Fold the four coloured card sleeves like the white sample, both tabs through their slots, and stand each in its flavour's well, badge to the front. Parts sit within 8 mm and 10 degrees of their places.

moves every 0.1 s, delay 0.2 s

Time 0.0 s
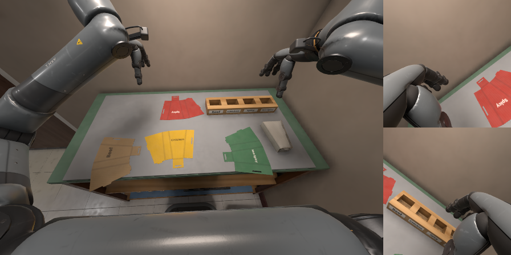C555 R570567338500600499497501600096t517487622i529606624m506607625r482607621e625528240 L455568357500600500503500400096t517513622i529394623m506393625r482393621e393562282

hold
R500497500 L500497500
R500490500e500491500 L500490500e500491500
R500482500e500482500 L500482500e500482500
R500476499e500478500 L500476499e500477500
R500475499e500478500 L500475499e500477501
R500476500e500478500 L500476500e500478501
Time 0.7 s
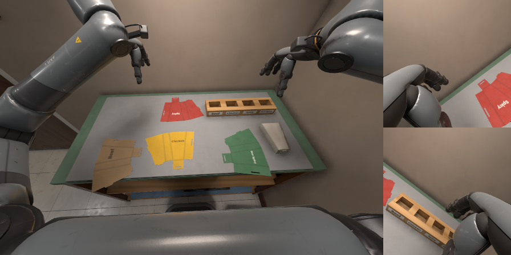C555 R570566338500600499497501600096t517487622i529606624m506607625r482607621e625529240 L455567357500600500503500400096t517513622i529394623m506393625r482393621e393563282

R500483500e500480500 L500483500e500481499
R500491500e500485500 L500491500e499487498
hold
hold
hold
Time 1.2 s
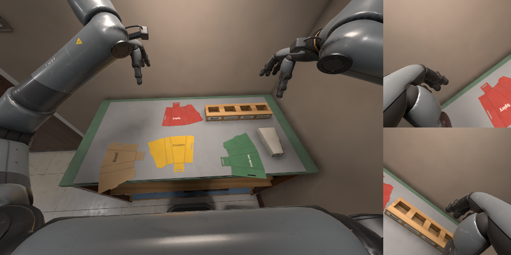C555 R570567338500600499497501600096t517487622i529606623m506607625r482607621e625528240 L455568357500600500503500400096t517513622i529394623m506393625r482393621e393562282

hold
R500499500
hold
B499500498
B498500496
B497500493
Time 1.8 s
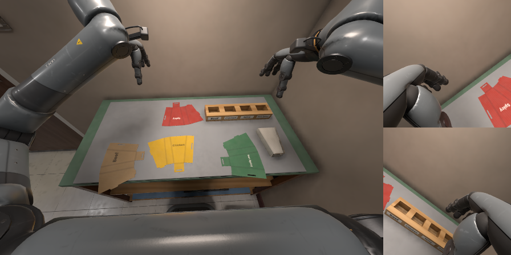C555 R570566338500600499497501600096t517487622i529606623m506607625r482607621e625528240 L455568357500600500503500400096t517513622i529394623m506393625r482393621e393562282

B497500491
B496500490
B495500489
B494500487
B494500486
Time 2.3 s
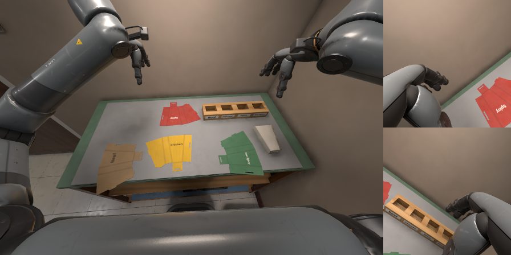C555 R570567338500600499497501600096t517487622i529606623m506607625r482607621e624528241 L455568357500600500503500400096t517513622i529394623m506393625r482393621e393562281

B493500485
B493500484
B493500483
B493500483
B492500483
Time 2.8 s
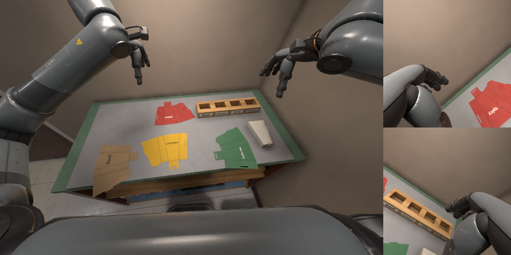C555 R570566338500600499497501600096t517487622i529606623m506607625r482607621e624528241 L455568357500600500503500400096t517513622i529394623m506393625r482393621e393562281

B492500483
B492500483
B492500483
B492500483
B493500484
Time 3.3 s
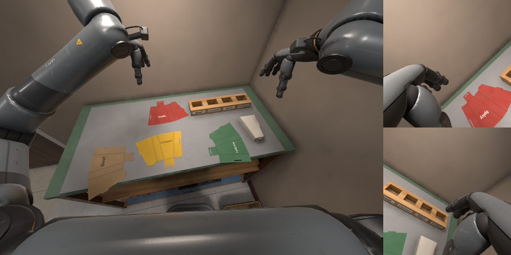C555 R570566338500600499497501600096t517487622i529606623m506607625r482607621e624528241 L455568357500600500503500400096t517513622i529394623m506393625r482393621e393562282

B493500485
B494500486
B494500487
B495500488
B495500490
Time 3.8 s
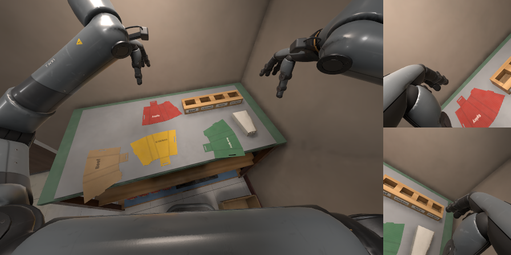C555 R570566338500600499497501600096t517487622i529606623m506607625r482607621e624528241 L455568357500600500503500400096t517513622i529394623m506393625r482393621e393562282

B496500492
B497500494
B498500495
hold
hold
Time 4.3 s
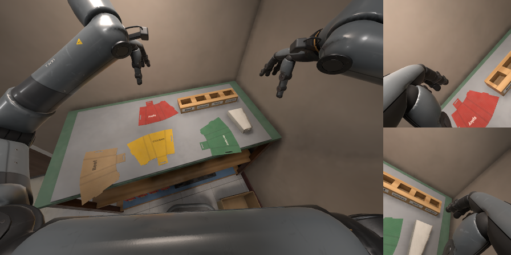C555 R570566338500600499497501600096t517487622i529606623m506607625r482607621e624528240 L455568357500600500503500400096t517513622i529394623m506393625r482393621e393562282

B500500500
B500500499
hold
B499500498
B498500497
B498500496
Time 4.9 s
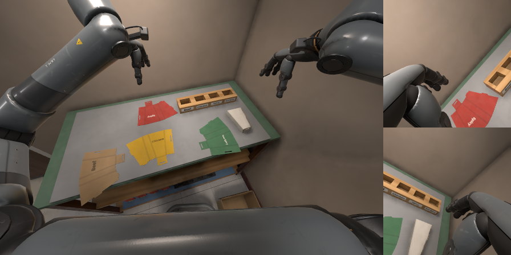C555 R570566338500600499497501600096t517487622i529606623m506607625r482607621e625528240 L455568357500600500503500400096t517513622i529394623m506393625r482393621e393562282

B498500496
B498500495
B498500495
B498500494
B497500494
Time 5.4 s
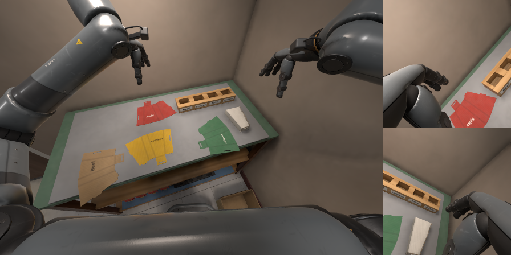C555 R570566338500600499497501600096t517487622i529606623m506607625r482607621e625528240 L455568357500600500503500400096t517513622i529394623m506393625r482393621e393562282

B497500493
B497500493
B497500493
B496500493
B496500492
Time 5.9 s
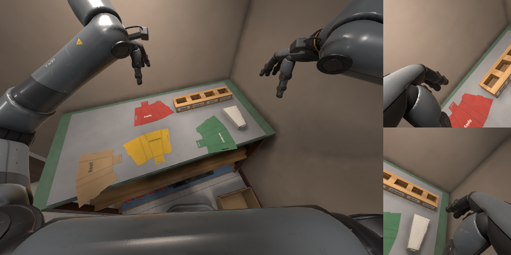C555 R570566338500600499497501600096t517487622i529606623m506607625r482607621e625528240 L455568357500600500503500400096t517513622i529394623m506393625r482393621e393562282

B497500491
B497500491
B496500492
B496500492
B496500491
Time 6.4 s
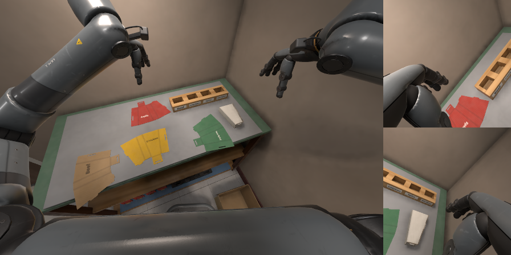C555 R570566338500600499497501600096t517487622i529606623m506607625r482607621e625528240 L455568357500600500503500400096t517513622i529394623m506393625r482393621e393562282

B496500491
B496500491
B500500500
hold
hold
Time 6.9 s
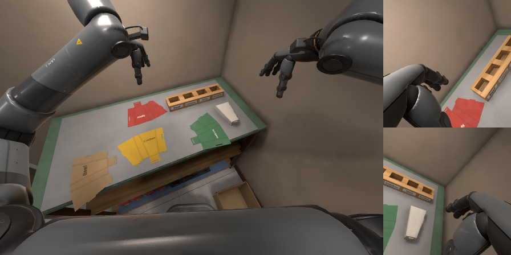C555 R570566338500600499497501600096t517487622i529606623m506607625r482607621e625528240 L455568357500600500503500400096t517513622i529394623m506393625r482393621e393562282

hold
hold
hold
hold
hold
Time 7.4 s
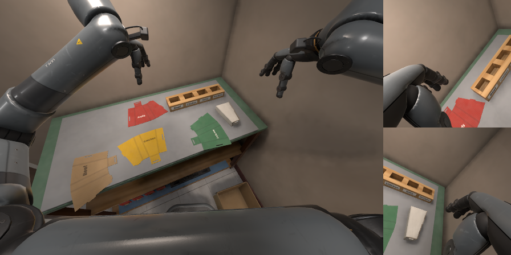C555 R570566338500600499497501600096t517487622i529606623m506607625r482607621e625528240 L455568357500600500503500400096t517513622i529394623m506393625r482393621e393562282

hold
hold
hold
hold
hold
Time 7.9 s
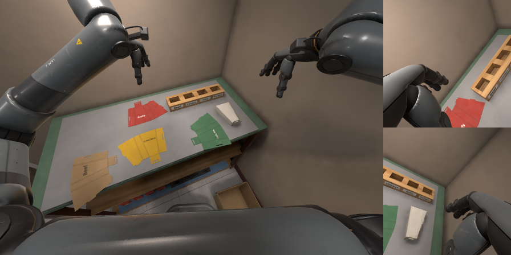C555 R570566338500600499497501600096t517487622i529606623m506607625r482607621e625528240 L455568357500600500503500400096t517513622i529394623m506393625r482393621e393562282

hold
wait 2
B501500502
B502500506
B504500509
B504500510
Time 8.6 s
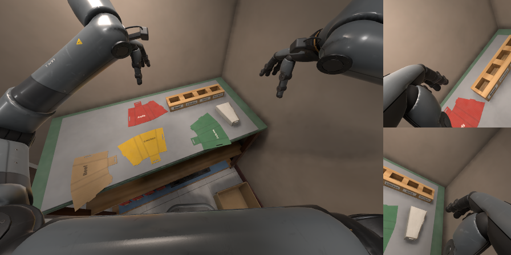C555 R570566338500600499497501600096t517487622i529606623m506607625r482607621e625528240 L455568357500600500503500400096t517513622i529394623m506393625r482393621e393562282

B500500500
B500500502
B505500517
B512500541
R497501504 L497502503 B515501556
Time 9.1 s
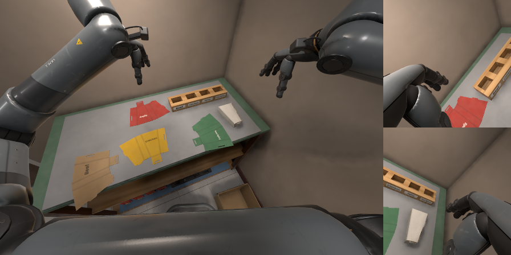C555 R570567338500600499497501600096t517487622i529606623m506607625r482607621e625528239 L455568357500600500503500400096t517513622i529394623m506393625r482393621e394562281

B516501560
B515501552
B511501537
B505500517
L504498497
